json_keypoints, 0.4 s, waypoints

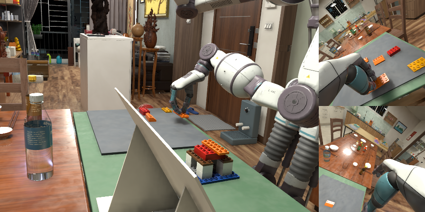R 639 -187 513, 0 0 -100, 100 0 0, 119, tips 21 -14 152, 30 130 154, 6 130 155. L 445 -132 66, -1 0 -100, -98 -17 1, 3, tips 21 -46 153, 33 -68 154, 10 -71 155. Camera 779 1088 398, -19 -95 -25, -98 18 5
{"right": {"points": [639.7, -186.8, 633.5, 570.0, -187.4, 513.6, 709.0, -187.3, 513.4], "thumb": [21.3, -13.6, 151.9], "index": [30.0, 129.6, 153.6], "middle": [5.7, 130.3, 154.5]}, "left": {"points": [446.4, -131.8, 186.5, 433.7, -134.3, 66.6, 456.2, -130.3, 66.3], "thumb": [21.0, -45.9, 153.1], "index": [33.1, -67.7, 154.3], "middle": [9.5, -70.6, 155.1]}}

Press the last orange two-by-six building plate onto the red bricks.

{"right": {"points": [639.6, -186.8, 633.4, 569.9, -187.3, 513.6, 708.9, -187.2, 513.3]}, "left": {"points": [449.5, -105.8, 191.2, 438.1, -108.1, 71.3, 458.0, -104.6, 71.1], "thumb": [23.0, -59.1, 148.7], "index": [32.1, -61.7, 152.2], "middle": [8.8, -63.2, 151.8]}}
